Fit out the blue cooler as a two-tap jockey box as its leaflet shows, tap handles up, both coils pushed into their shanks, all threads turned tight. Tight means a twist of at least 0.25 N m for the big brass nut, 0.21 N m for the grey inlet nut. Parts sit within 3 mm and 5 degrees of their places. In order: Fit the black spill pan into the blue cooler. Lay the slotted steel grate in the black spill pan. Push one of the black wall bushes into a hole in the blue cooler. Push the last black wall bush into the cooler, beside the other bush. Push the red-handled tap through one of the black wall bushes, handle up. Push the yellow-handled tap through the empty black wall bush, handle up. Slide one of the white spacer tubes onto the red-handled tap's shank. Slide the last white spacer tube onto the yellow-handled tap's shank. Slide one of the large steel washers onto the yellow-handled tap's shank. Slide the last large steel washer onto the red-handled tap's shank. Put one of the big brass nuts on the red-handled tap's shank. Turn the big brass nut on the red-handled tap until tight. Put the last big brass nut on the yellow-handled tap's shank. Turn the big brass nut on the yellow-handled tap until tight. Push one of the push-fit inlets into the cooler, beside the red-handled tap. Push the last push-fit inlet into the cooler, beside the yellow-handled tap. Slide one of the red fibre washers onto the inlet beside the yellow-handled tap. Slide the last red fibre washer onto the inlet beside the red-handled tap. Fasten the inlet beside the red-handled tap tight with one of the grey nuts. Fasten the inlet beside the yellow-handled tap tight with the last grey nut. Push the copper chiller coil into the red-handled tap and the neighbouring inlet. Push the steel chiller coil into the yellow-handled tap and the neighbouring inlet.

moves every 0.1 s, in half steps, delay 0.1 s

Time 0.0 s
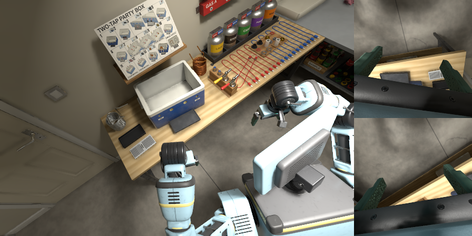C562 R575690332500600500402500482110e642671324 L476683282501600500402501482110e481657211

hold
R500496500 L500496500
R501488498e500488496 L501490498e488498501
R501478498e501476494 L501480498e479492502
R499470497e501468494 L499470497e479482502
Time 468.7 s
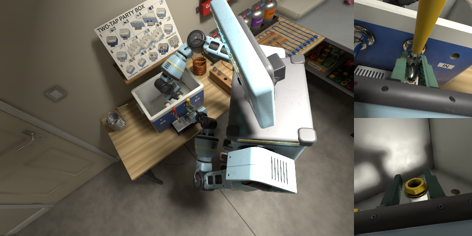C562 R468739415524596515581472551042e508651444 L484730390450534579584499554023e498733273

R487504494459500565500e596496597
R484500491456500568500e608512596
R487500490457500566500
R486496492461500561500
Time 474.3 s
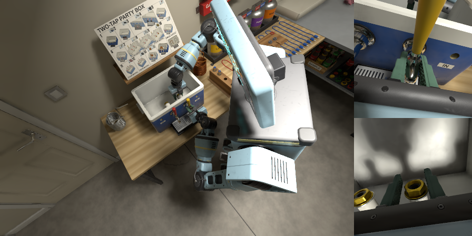C562 R465739413481597488583523552042e530655464 L484730390450534579584500554023e498733272

R490494493466500550460
R494498495481500531460
R498500499492500512463
hold
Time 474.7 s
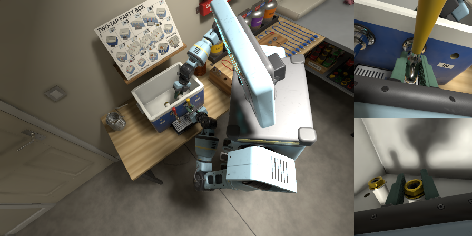C562 R464738412458587473574550546030e542660471 L484730390450534579584500554023e498733273

R498500499502500496500
R502502501514500478500
R506504505525500459500
R510506507535502443500
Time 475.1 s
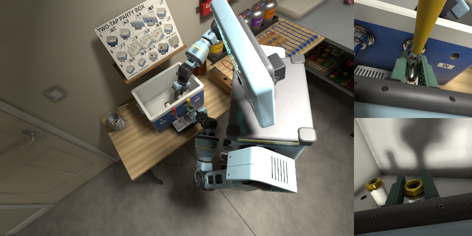C562 R465739412472594482580534550030e535657467 L484730390449534579584500554023e498733273

R512504508541502435500e388462422
R514500508545502430500
R514496508544502432500
R512494508540502437500
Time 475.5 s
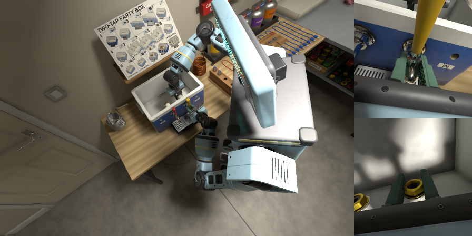C562 R468739414520597512582477552030e512652449 L484730390449534579584499554023e498732273

R509494504532502449500
R504494500520502470500
hold
R501498498
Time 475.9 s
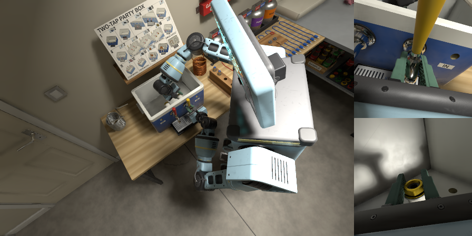C562 R469738415542587526573450546030e503655438 L484730390449534579584500554023e498732272

hold
R499498497501500498512
hold
R499500497498500504500 L499500502499502502500
R496504498486500520500
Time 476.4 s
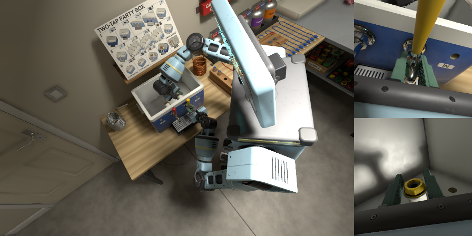C562 R469738415543587527573450546042e503655438 L484730390450534579584500554023e498732272

R492504498473500540500e552478568 L500500500499500502500
R490504498465502557500e577480590
R488504492459500565500e596496597 L499500502499500502500
R487502490456500568500e609514594 L499500502499500502500
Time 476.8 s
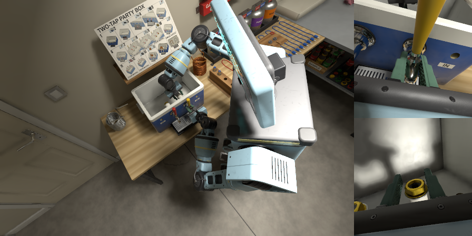C562 R467739414512599507584486552042e518652455 L484730390450534579585501553023e498732272

R484496491457500566500
R488498492462500560500
R489496495468500551460
R493496497481500531460
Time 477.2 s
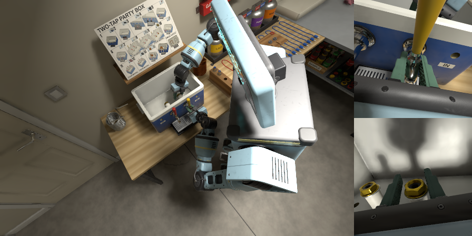C562 R464738412466592479578540548040e540659469 L484730390449534579584502554023e498732273

R496498498492500512467
hold
R500500500502500496500
R503502503512500479500
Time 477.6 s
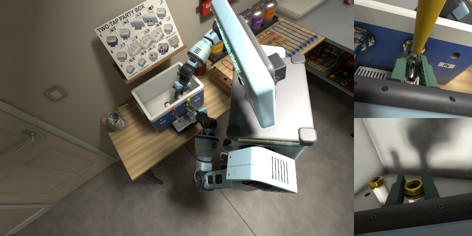C562 R464738412458587474574550546030e542660470 L484730390449534579584502554023e498732273

R506504505525500459500
R510504507537500442500
R511504509542502433500e387462424
R513500510544502432500e386472408
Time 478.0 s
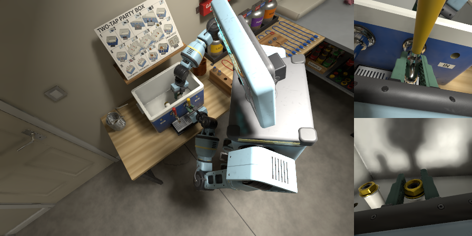C562 R466739413489599492584514553030e523653460 L484730390449534579584502554023e498732273

R513496510544502432500e393490398
R512494508539502439500e409506401
R509494504532500449500
R505494502520500470500
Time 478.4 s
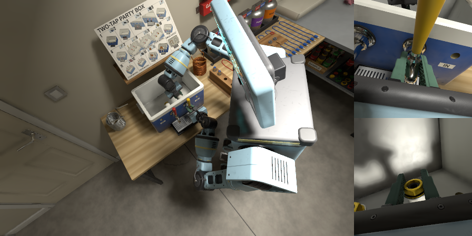C562 R469739415535591521577459549030e504654440 L484730390449534579584501554023e498733273

R502496501507500490512
hold
R500500500
hold
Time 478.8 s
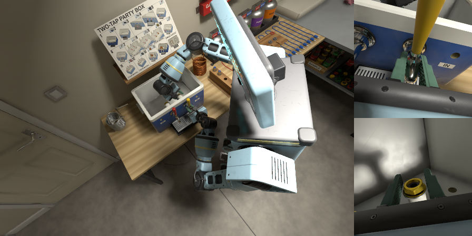C562 R469738415542587526573450546042e503654438 L484730390449534579584502553023e497732273

R500502500499500502500
R496504498488500521500
R491504496475500541500
R489504495463500556500
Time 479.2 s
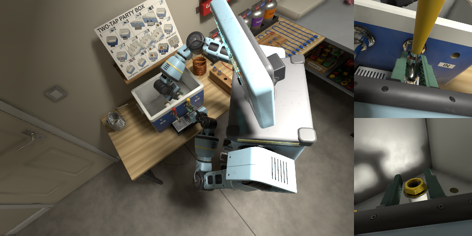C562 R468739415533592521578461549042e508652445 L484730390450534579585501553023e497732273

R487504494459500565500e596494597
R485500493457500566500
R484496491457500566500
R486496492461500561500
